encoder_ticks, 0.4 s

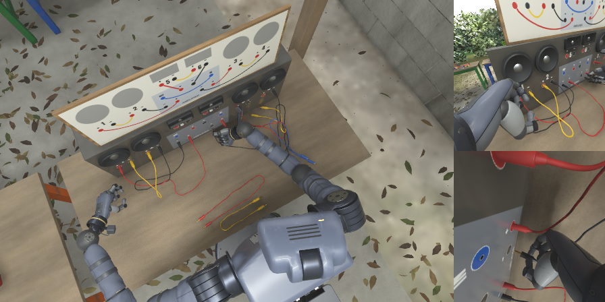R joints 27 10 -28 76 36 -68 136, 617 -37 57, 45 82 -36, -5 -38 -92, 0, tips 18 36 106, 19 56 108, 6 44 63, -10 42 56, -22 42 51. L joints -4 59 9 88 112 -54 -30, 506 418 205, 15 -57 -81, -93 20 -31, 12, tips 17 -28 106, 17 -66 108, 7 -44 74, -10 -40 66, -21 -39 60. Torso joints 805. Base. Camera 171 118 1355, 25 -13 -96, -47 -88 0
2359,2157,1733,2917,2459,1270,3595,0,18,36,106,19,56,108,6,44,63,-10,42,56,-22,42,51,2004,2723,2147,3048,3325,1437,1712,12,17,-28,106,17,-66,108,7,-44,74,-10,-40,66,-21,-39,60,805,0,0,2048

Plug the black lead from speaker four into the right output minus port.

2361,2171,1715,2915,2469,1305,3586,0,22,61,88,25,31,89,6,44,63,-10,42,56,-22,42,51,2005,2723,2146,3048,3325,1437,1713,11,17,-28,107,17,-66,108,7,-44,74,-10,-40,66,-21,-39,59,805,0,0,2048
